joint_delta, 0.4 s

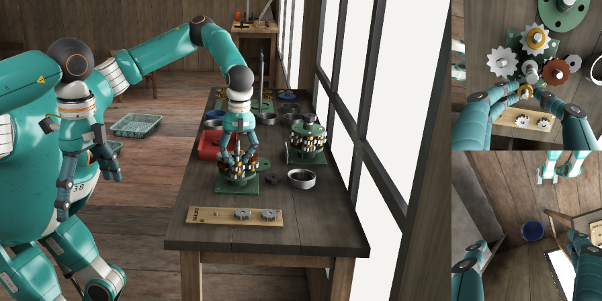R joints 122 98 -64 120 118 -104 -35, 387 -299 247, 1 1 -100, 0 100 1, 126, tips 0 -75 146, 12 74 147, -12 74 147. L joints 136 73 -109 106 -70 73 78, 505 215 106, 0 0 -100, 91 41 0, 22, tips 0 19 145, 12 -20 146, -12 -20 146. Torso joints 387. Base. Camera 841 -865 633, -30 86 -41, 94 33 1

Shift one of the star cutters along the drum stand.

L524508517489522538491538t500520500i500482500m500482500 B500500500
